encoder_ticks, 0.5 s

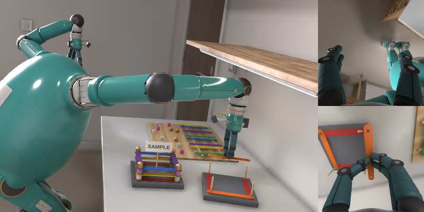R joints 117 110 -91 82 106 -89 -53, 454 -584 103, 0 0 -100, 64 77 1, 0, tips 0 -10 146, 12 8 147, -12 8 147. L joints 140 127 -70 130 -52 116 -48, 264 390 236, 0 -1 -100, 0 -100 1, 126, tips 0 75 145, 12 -74 147, -12 -74 147. Torso joints 353. Base. Camera -433 -1338 537, 58 78 -25, 82 -57 11
3379,3294,1015,2976,3250,1040,1447,0,0,-10,146,12,8,147,-12,8,147,3640,3497,1257,3532,1455,3364,1501,126,0,75,145,12,-74,147,-12,-74,147,353,0,0,2048

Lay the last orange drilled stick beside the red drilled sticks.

3377,3295,1015,2972,3246,1039,1445,0,0,5,138,12,-4,141,-12,-3,141,3640,3497,1257,3532,1454,3364,1501,126,0,75,145,12,-74,147,-12,-74,147,353,0,0,2048
